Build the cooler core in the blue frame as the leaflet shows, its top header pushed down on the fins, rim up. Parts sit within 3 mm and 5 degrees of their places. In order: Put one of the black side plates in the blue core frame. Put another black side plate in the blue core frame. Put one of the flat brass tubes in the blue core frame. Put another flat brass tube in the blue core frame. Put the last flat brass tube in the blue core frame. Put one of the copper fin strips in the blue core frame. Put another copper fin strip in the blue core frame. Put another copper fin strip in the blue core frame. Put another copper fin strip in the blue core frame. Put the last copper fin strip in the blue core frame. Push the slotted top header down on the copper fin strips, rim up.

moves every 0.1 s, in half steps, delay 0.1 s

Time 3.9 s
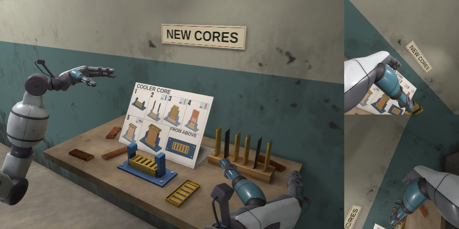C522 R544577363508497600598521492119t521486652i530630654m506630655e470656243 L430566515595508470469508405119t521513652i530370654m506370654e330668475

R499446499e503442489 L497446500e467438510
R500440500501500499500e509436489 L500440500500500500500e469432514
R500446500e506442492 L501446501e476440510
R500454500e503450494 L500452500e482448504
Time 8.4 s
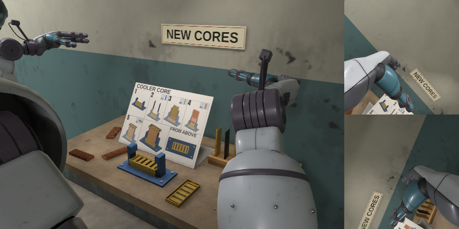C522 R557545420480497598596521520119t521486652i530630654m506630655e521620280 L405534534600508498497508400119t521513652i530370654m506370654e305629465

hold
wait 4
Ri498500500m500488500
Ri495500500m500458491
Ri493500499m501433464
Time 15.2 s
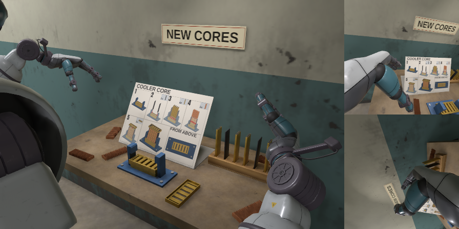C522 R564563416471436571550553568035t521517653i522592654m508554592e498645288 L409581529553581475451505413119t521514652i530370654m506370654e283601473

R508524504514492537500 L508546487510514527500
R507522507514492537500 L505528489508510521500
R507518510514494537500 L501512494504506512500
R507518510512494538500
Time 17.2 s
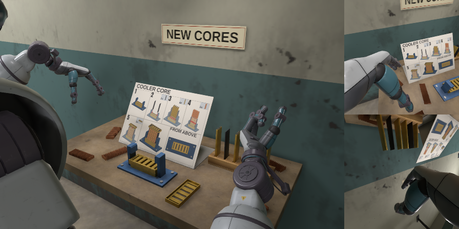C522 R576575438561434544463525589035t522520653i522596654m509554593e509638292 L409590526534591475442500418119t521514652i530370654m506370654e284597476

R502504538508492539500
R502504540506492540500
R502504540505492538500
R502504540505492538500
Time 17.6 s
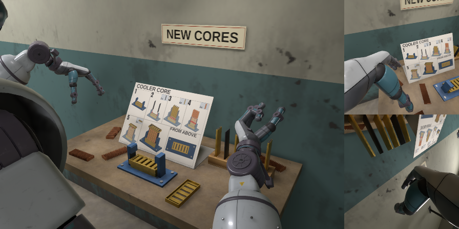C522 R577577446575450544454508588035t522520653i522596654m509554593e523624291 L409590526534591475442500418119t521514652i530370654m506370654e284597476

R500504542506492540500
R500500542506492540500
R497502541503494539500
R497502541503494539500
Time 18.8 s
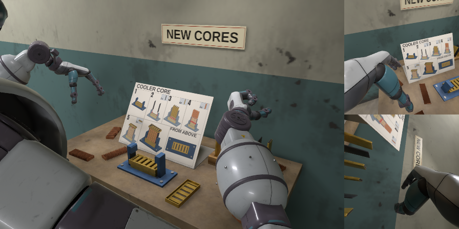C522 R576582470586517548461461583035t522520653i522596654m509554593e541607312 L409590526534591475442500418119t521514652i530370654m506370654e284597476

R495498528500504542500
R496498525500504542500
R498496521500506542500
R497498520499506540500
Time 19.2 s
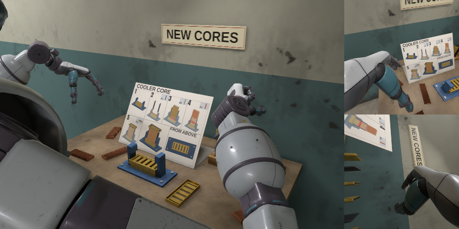C522 R575582475579541546476451584035t522520653i522596654m509554593e543605320 L409590526534591475442500418119t521514652i530370654m506370654e284597476

R497496517501508539500
R498498514498510538500
R499500513498510538500
R500498510498512538500e505490538
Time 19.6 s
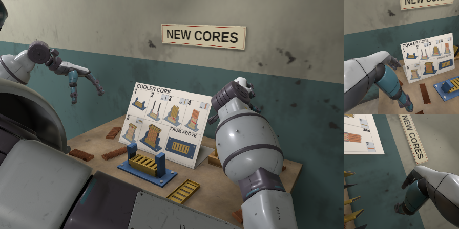C522 R574583478567562541496448586035t522520653i522596654m509554593e544604329 L409590526534591475442500418119t521514652i530370654m506370654e284597476

R499500508498512538500
R497498507498514538500
R496502505498514538500
R496502505495514538500
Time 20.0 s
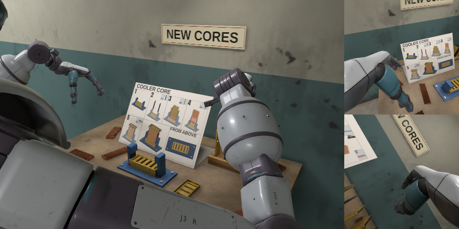C522 R573584480551579535517451586035t522520653i522596654m509554593e544603337 L409590526534591475442500418119t521514652i530370654m506370654e284597476

R496506505495514538500
R493508505495514538500
R492512506495514538500
R490516507495512538500
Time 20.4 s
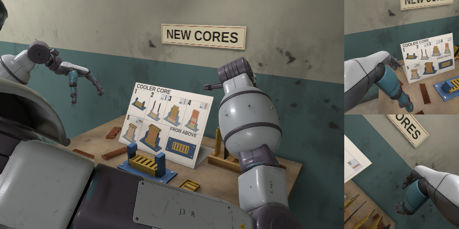C522 R571586480531591528537462585035t522520653i522596654m509554593e543603345 L409590526534591475442500418119t521514652i530370654m506370654e284597476

R487522507495512538500
R484528509495510538500
R481536511495508538500
R481538511494508536500
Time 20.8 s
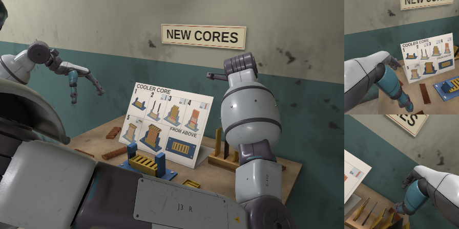C522 R567591482508597523552477582035t522520653i522596654m509554593e541604351 L409590526534591475442500418119t521514652i530370654m506370654e284597476

R487526506495506523500
R495510503499502508500
hold
hold
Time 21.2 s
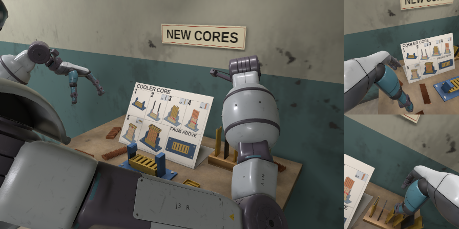C522 R564595483495598520557486581035t522520653i522596654m509554593e540606353 L409590526534591475442500418119t521514652i530370654m506370654e284597476

R489524505499500516500
R481548511498502531500
R479556512498502531500
R484542509499502523500
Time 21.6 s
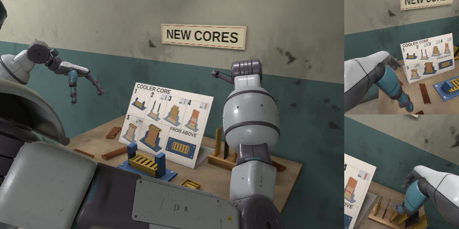C522 R561601484482596519559495581035t522520653i522596654m509554593e537609355 L409590526534591475442500418119t521514652i530370654m506370654e284597476

R491524504499502513500
R496508501
hold
hold
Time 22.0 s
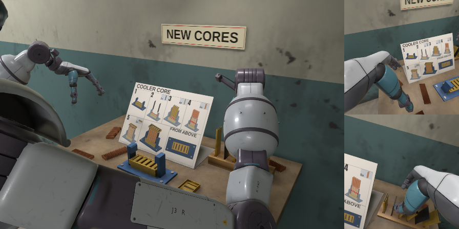C522 R559605485474595519560500580035t522520653i522596654m509554593e536611356 L409590526534591475442500418119t521514652i530370654m506370654e284597476

R490512500
R480526500501498502500
R482542498
R490550497e492520481
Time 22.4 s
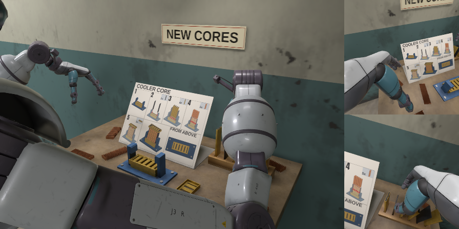C522 R556609485474595519559500581035t522520653i522596654m509554593e534614354 L409590526534591475442500418119t521514652i530370654m506370654e284597476

R497550500e493516483
R499544498
R500524500
R500510500
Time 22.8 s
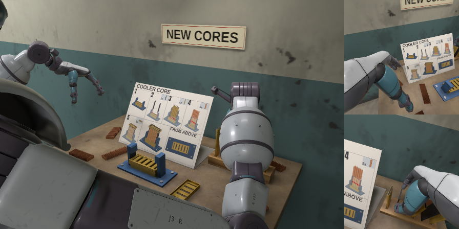C522 R555618484474594519559500581035t522520653i522596654m509554593e533617351 L410590526534591475442500418119t521514652i530370654m506370654e284597476

hold
hold
R498498501498502501500t500504500i500497500
R498494501t500505500i500496500
Rt500505500
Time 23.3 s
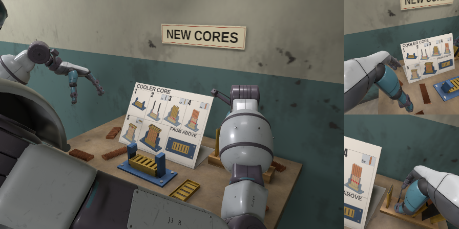C522 R555618485473594519560501580033t522521653i522594654m509554593e533616352 L410590526534591475442500418119t521514652i530370654m506370654e284597476

Rt500504500i500496500
Rt500504500
Ri501496500
Rt500504500
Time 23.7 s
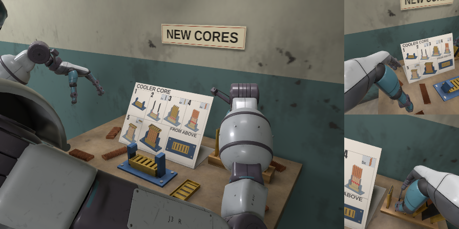C522 R555618485473594519560501580026t522526653i522590654m509554593e533616352 L409590526534591475442500418119t521514652i530370654m506370654e284597476

Rt499504500i500497500
Rt500504500i500497500
Rt500504500i500497500
Rt500501500i500501500
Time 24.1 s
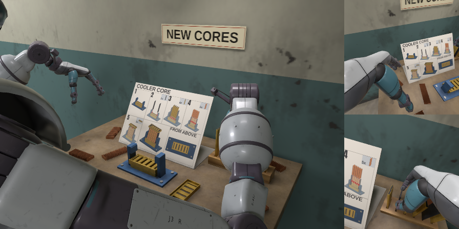C522 R555618485473594519560501580021t521530653i522588654m509554593e533616352 L409590526534591475442500418119t521514652i530370654m506370654e284597476

Rt500504499i500497499m500500498
Rt501507498i501493499m500499496
Rt501508498i501491499
Rt500508499m500500496
Rm500500496
Rt500509498i501492498m500500496
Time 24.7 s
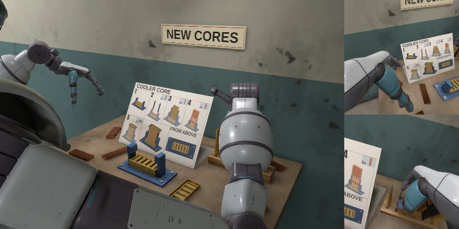C522 R555618485473594519560501580019t521530653i523586655m509554588e533616352 L409590526534591475442500418119t521514652i530370654m506370654e284597476

Rt501509498m500500496
hold
R500498500m500500496
R500486500
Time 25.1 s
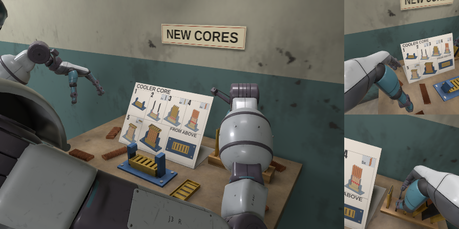C522 R555618485473594519560501580019t521531653i522586654m509554584e533616352 L409590526534591475442500418119t521514652i530370654m506370654e284597476

R500470500i501492499m500500497
R500444500m500501498
R499422498
R499400498498500501500
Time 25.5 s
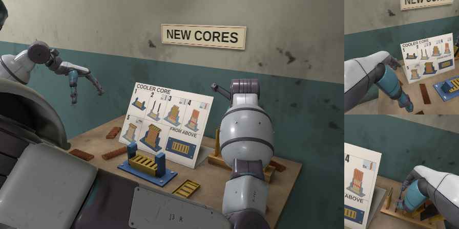C522 R555610485473594519560501580019t521531653i522587655m509554580e535612354 L410590526534591475442500418119t521514652i530370654m506370654e284597476

R498388501498500504500m500501499
R496382501498500504500 L500500500
R490384500496500505500
R477392495
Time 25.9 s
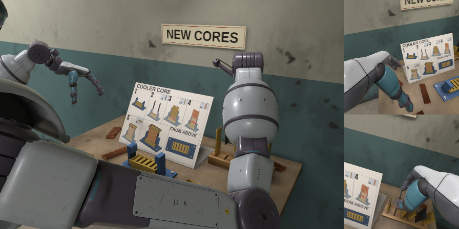C522 R555588484472594518560503580020t521531653i522587655m509555579e539601363 L410590526534591475442500418119t521514652i530370654m506370654e284597476

R461406491495500503500
R440432484495500503500
R420452481496500505500
R403478478e495506506
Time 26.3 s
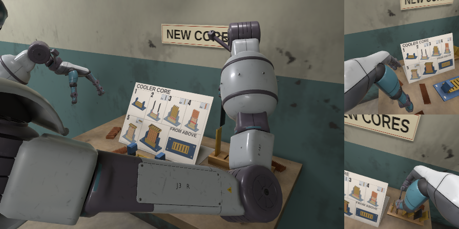C522 R545571482469594516560506580020t521531653i522587655m509555579e540596368 L410590526534591475442500418119t521514652i530370654m506370654e284597476

R393494478496498505500e503502490
R388510477495498506500e512494479
R388516477e519482472
R388520481497500507500e512488482
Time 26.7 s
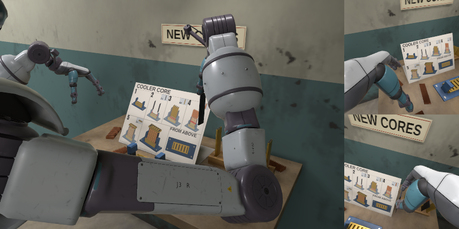C522 R523571477467593513560510580020t521531653i522587655m509555579e542595364 L410590526534591475442500418119t521514652i530370654m506370654e284598476

R386520488497498507500e509482491
R386524498496498508500e499492513
R387524507495498506500e490498531
R387528517e491492539
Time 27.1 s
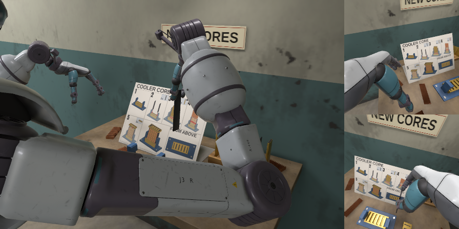C522 R501575475464593511559513579020t521531653i522587655m509555579e542593366 L410590526534591475442500418119t521514652i530370654m506370654e284598476

R389526523496500505500e487488544
R395532525497500507500e476506552
R402540528e467524553
R418546526498498504500
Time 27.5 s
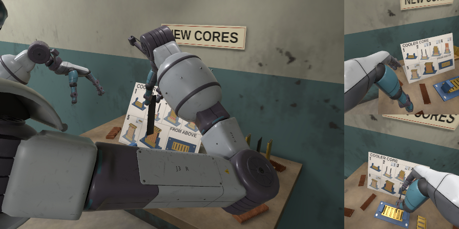C522 R478581479461592509559517579020t521531653i522587655m509555579e537594376 L409590526534591475442500418119t521514652i530370654m506370654e284598476

R435542522
R458536513
R475528506
R490514503
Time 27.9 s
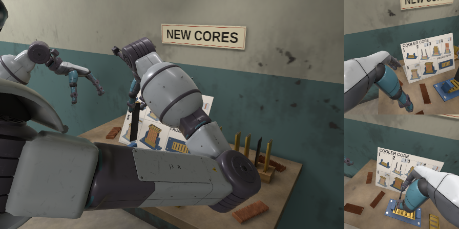C522 R466590483460591508558518579020t521531653i522587655m509555579e533598381 L409590526534591475442500418119t521514652i530370654m506370654e284598476

hold
hold
R500512497503500498500
R500526493505502497500
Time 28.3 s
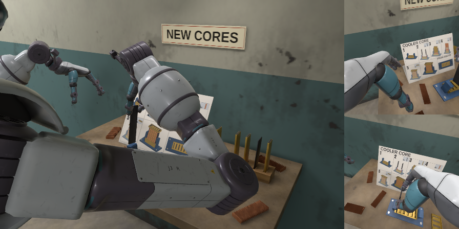C522 R465591483460591509558518579020t521531653i522587655m509555579e532599380 L410590526534591475442500418119t521514652i530370654m506370654e284598476

R500542493505502497500
R499548498
R500550503
R501548504
